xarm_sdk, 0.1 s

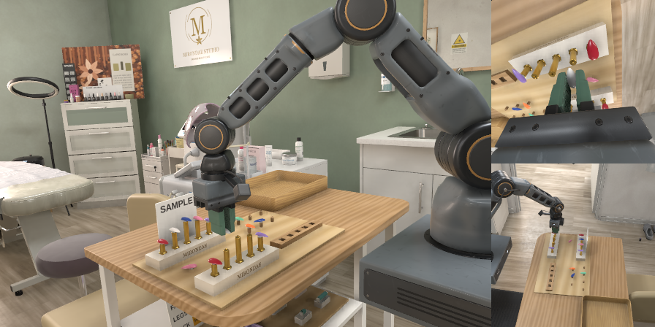R 438 277 121, -1 -1 -100, 9 100 -1, 12. Base. Camera -126 741 391, 71 -68 -19, -70 -71 -5
arm.set_servo_cartesian([438.4, 276.8, 121.2, -179.6, -0.3, 174.6])
arm.set_gripper_position(109)
base.move(0.0, 0.0, 0.0)

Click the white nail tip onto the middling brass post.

arm.set_servo_cartesian([433.5, 279.1, 121.1, -179.6, -0.3, 182.6])
arm.set_gripper_position(0)
base.move(0.1, 0.0, 0.0)
